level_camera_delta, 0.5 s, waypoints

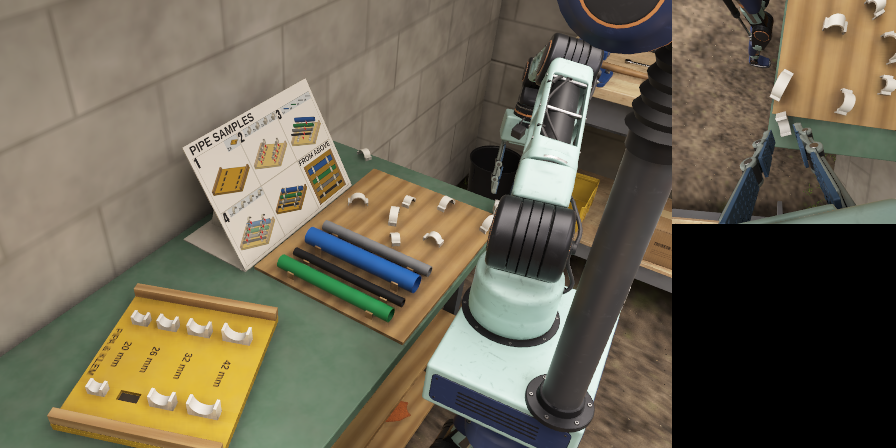R 435 865 1287, -13 98 -14, -97 -10 20, 34. Base. Camera 943, 1 61 79, 100 -2 0

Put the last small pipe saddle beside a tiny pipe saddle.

R493540491
